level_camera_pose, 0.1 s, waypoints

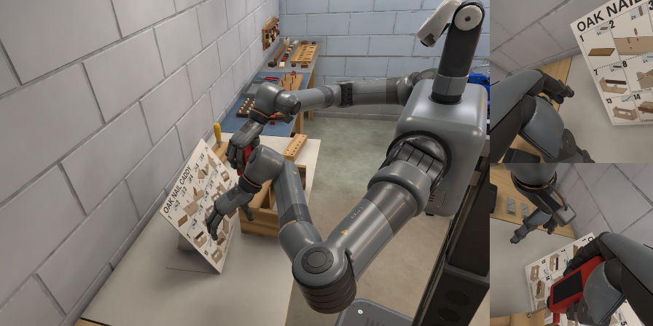R -45 576 831, -8 100 -5, -79 -9 -60, 33, tips 0 18 121, 25 63 123, 6 72 124, -14 68 122. L -94 662 667, 0 100 0, 95 0 31, 96, tips 16 10 123, 29 -102 125, 6 -104 124, -18 -104 121. Base. Camera 892, -5 57 82, 100 8 0
R489644458492600495421491440033t500500500i500500500m500500500r500500500 L476665417500600500595500531096t500500500i500500500m500500500r500500500 B500500500

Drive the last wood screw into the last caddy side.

R489645458491599494421489440018t519552478i498475489m500480492r501492498 L476666417500600500595500531096i500499500
